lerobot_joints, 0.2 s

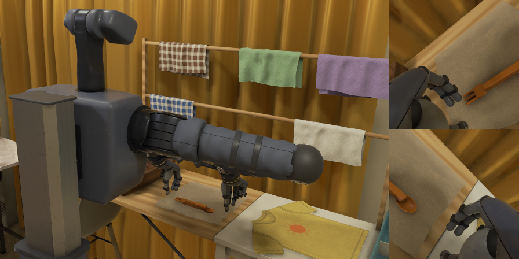R joints 65 80 -95 136 27 -57 73, 403 -274 72, 0 0 -100, 100 8 0, 30, tips 15 24 124, 24 69 125, 6 69 125, -10 40 66, -21 39 60. L joints 62 15 -91 117 25 -98 93, 417 -36 66, 0 0 -100, -100 6 0, 29, tips 15 -25 124, 23 -69 125, 7 -69 125, -10 -40 66, -21 -40 59. Torso joints 700. Base. Camera -715 -689 680, 86 43 -28, 46 -89 4
{"right_j1.pos": 64.8, "right_j2.pos": 79.6, "right_j3.pos": -95.4, "right_j4.pos": 136.5, "right_j5.pos": 27.0, "right_j6.pos": -56.7, "right_j7.pos": 72.8, "right_grip.pos": 31, "right_thumb_x.pos": 15.2, "right_thumb_y.pos": 24.3, "right_thumb_z.pos": 124.3, "right_index_x.pos": 23.7, "right_index_y.pos": 69.0, "right_index_z.pos": 125.4, "right_middle_x.pos": 6.3, "right_middle_y.pos": 69.1, "right_middle_z.pos": 125.1, "right_ring_x.pos": -9.8, "right_ring_y.pos": 39.9, "right_ring_z.pos": 66.0, "right_little_x.pos": -21.2, "right_little_y.pos": 38.8, "right_little_z.pos": 59.8, "left_j1.pos": 61.8, "left_j2.pos": 15.4, "left_j3.pos": -91.5, "left_j4.pos": 116.8, "left_j5.pos": 24.7, "left_j6.pos": -97.7, "left_j7.pos": 93.2, "left_grip.pos": 30, "left_thumb_x.pos": 14.9, "left_thumb_y.pos": -24.6, "left_thumb_z.pos": 124.0, "left_index_x.pos": 23.3, "left_index_y.pos": -68.7, "left_index_z.pos": 125.1, "left_middle_x.pos": 6.7, "left_middle_y.pos": -68.8, "left_middle_z.pos": 125.3, "left_ring_x.pos": -9.5, "left_ring_y.pos": -40.2, "left_ring_z.pos": 65.9, "left_little_x.pos": -21.4, "left_little_y.pos": -39.5, "left_little_z.pos": 59.2, "t1.pos": 700.5, "forward.pos": 0.0, "left.pos": 0.0, "turn_left.pos": 0.0}

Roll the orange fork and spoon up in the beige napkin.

{"right_j1.pos": 65.9, "right_j2.pos": 75.0, "right_j3.pos": -99.4, "right_j4.pos": 137.1, "right_j5.pos": 22.2, "right_j6.pos": -62.0, "right_j7.pos": 80.6, "right_grip.pos": 31, "right_thumb_x.pos": 15.2, "right_thumb_y.pos": 24.2, "right_thumb_z.pos": 124.3, "right_index_x.pos": 23.7, "right_index_y.pos": 69.0, "right_index_z.pos": 125.4, "right_middle_x.pos": 6.3, "right_middle_y.pos": 69.7, "right_middle_z.pos": 125.2, "right_ring_x.pos": -9.7, "right_ring_y.pos": 40.1, "right_ring_z.pos": 65.4, "right_little_x.pos": -20.9, "right_little_y.pos": 38.7, "right_little_z.pos": 59.8, "left_j1.pos": 60.9, "left_j2.pos": 17.6, "left_j3.pos": -92.3, "left_j4.pos": 118.5, "left_j5.pos": 23.5, "left_j6.pos": -97.0, "left_j7.pos": 93.5, "left_grip.pos": 30, "left_thumb_x.pos": 15.1, "left_thumb_y.pos": -24.5, "left_thumb_z.pos": 124.0, "left_index_x.pos": 23.2, "left_index_y.pos": -68.8, "left_index_z.pos": 125.0, "left_middle_x.pos": 6.7, "left_middle_y.pos": -68.9, "left_middle_z.pos": 125.3, "left_ring_x.pos": -9.6, "left_ring_y.pos": -40.2, "left_ring_z.pos": 66.0, "left_little_x.pos": -21.3, "left_little_y.pos": -39.5, "left_little_z.pos": 58.9, "t1.pos": 701.5, "forward.pos": 0.0, "left.pos": 0.0, "turn_left.pos": 0.0}
